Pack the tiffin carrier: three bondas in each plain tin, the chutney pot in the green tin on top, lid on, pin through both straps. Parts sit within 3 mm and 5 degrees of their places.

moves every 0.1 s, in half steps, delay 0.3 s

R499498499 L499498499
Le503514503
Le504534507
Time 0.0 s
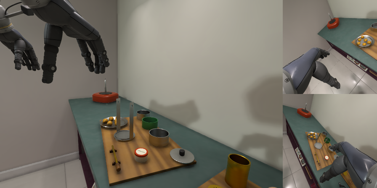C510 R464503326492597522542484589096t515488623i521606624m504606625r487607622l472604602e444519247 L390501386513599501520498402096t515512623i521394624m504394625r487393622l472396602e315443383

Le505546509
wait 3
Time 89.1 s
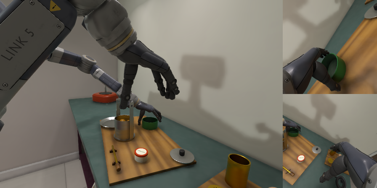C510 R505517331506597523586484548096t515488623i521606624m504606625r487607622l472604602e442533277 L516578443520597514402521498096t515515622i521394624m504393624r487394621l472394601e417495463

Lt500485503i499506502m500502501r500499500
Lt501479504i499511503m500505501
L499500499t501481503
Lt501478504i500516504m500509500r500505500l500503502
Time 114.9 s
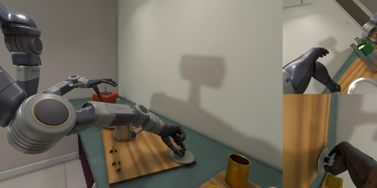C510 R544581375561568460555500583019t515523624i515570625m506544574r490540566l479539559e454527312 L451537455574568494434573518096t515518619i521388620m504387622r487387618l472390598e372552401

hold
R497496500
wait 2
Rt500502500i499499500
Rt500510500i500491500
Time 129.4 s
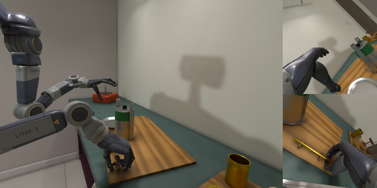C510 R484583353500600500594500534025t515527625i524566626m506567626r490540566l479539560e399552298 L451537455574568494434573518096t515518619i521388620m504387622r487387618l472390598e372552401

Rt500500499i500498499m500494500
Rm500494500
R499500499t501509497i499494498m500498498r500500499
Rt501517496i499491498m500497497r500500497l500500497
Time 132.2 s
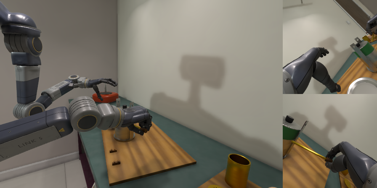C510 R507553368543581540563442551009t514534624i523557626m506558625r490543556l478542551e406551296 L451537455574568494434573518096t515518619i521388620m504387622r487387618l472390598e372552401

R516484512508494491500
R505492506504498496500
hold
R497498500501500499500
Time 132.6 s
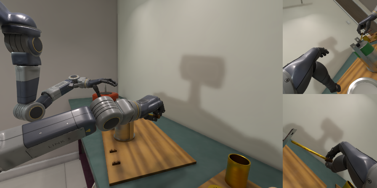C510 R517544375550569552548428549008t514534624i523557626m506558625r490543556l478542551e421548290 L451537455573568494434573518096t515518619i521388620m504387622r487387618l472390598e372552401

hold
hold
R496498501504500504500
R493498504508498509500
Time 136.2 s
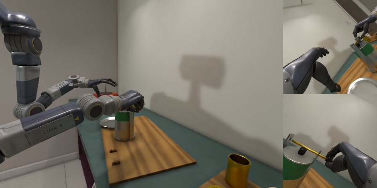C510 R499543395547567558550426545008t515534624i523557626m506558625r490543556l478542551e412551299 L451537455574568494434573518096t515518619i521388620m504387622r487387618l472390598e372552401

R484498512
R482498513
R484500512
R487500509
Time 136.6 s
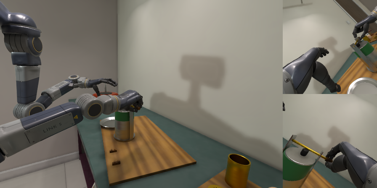C510 R497543397547567558549426546008t515534624i523557626m506558625r490543556l478542551e411551300 L451537455574568494434573518096t515518619i521388620m504387622r487387618l472390598e372552401

R491500505
hold
hold
Rt504519493i498488495m499492496
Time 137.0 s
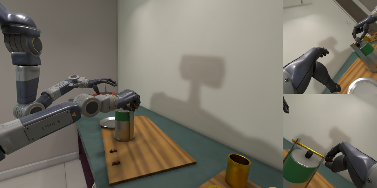C510 R494543399547567558549426546008t515534624i523557626m506558625r490543556l478542551e410551301 L451537455574568494434573518096t515518619i521388620m504387622r487387618l472390598e372552401

Rt501507498i500496499m500497499
Rt500499500i500501500m500501500
Rt500498500i499502500m500502500
Rt500497500i499503500m500503500
R499498499t500496500i499504500m500504500
Rt500493500i500509499m500506500r500498504l500499501
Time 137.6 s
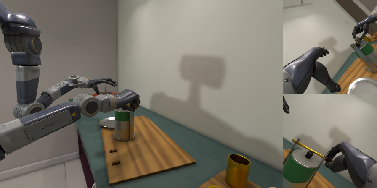C510 R494543399547567558549426546011t515534624i524559627m506560625r490543556l478542551e410551301 L451537455574568494434573518096t515518619i521388620m504387622r487387618l472390598e372552401

Rt500495500i501507499r500499503l501498505
Ri501504499r500498507l500499504
Rr500500504l500499503
Rr500500504l500500502
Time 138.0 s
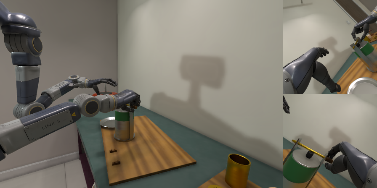C510 R494543400547567558549426546020t514529625i523564626m506564625r490543557l478541551e410551301 L451537455574568494434573518096t515518619i521388620m504387622r487387618l472390598e372552401

Rr500500502
Rr500500502l500500502
Ri500499500
Rr500499501l500500502
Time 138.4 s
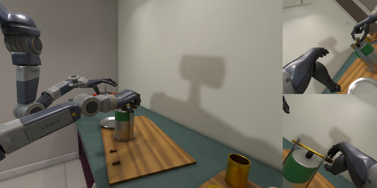C510 R494543400547567558549426546027t514526624i524568625m506567625r490541563l478540556e410551301 L451537455574568494434573518096t515518619i521388620m504387622r487387618l472390598e372552401

R497496497r500499501
R492484483r500499501l501500501
R488468465
R492452449
R498440440
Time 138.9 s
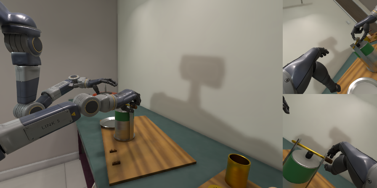C510 R494542399547567558549426546026t514526624i524567625m506567625r490540565l478540559e410551301 L451537455574568494434573518096t515518619i521388620m504387622r487387618l472390598e372552401

R506440441
R510446448
R509458462
R506474476
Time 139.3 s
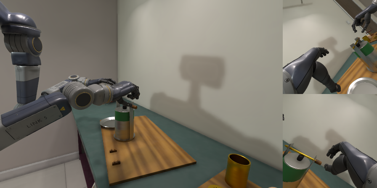C510 R493531388547567558549426546026t514526624i524567625m506567625r490540566l479540559e406552299 L451537455574567494434573518096t515518619i521388620m504387622r487387618l472390598e372552401

R502486487
hold
hold
hold
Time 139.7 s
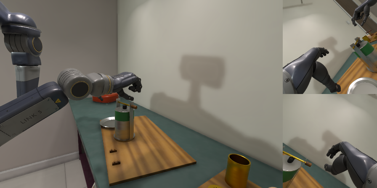C510 R495524381547567558549426546026t514526624i524567625m506567625r490540566l479540559e408551298 L451537455574568494434573518096t515518619i521388620m504387622r487387618l472390598e372552401

hold
hold
hold
hold
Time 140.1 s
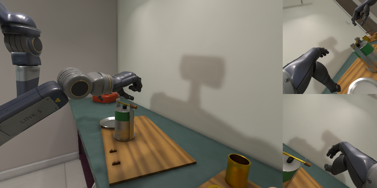C510 R495523381547567558549426546026t514526624i524567625m506567625r490540566l479540559e408551298 L451537455574568494434573518096t515518619i521388620m504387622r487387618l472390598e372552401

hold
hold
hold
hold
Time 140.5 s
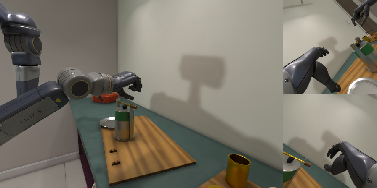C510 R495523381547567558549426546026t514526624i524567625m506567625r490540566l479540559e408551298 L451537455574568494434573518096t515518619i521388620m504387622r487387618l472390598e372552401

done
